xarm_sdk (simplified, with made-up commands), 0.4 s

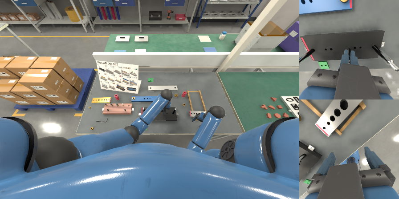R 317 -382 99, 0 0 -100, -57 -82 0, 94. L 436 -106 93, 0 0 -100, -25 -97 0, 8. Base. Head 0 60. Camera 96 -1 848, 50 0 -87, 0 -100 0
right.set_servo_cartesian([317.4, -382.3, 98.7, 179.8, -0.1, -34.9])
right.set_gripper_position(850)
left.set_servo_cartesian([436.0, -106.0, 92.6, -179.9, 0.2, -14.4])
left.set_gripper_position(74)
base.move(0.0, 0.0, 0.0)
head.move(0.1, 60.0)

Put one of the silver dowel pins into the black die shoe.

right.set_servo_cartesian([317.7, -382.0, 98.8, 179.8, -0.1, -34.9])
left.set_servo_cartesian([432.2, -113.6, 83.4, -180.0, 0.1, -15.1])
left.set_gripper_position(1)
base.move(-0.1, -0.1, 0.0)
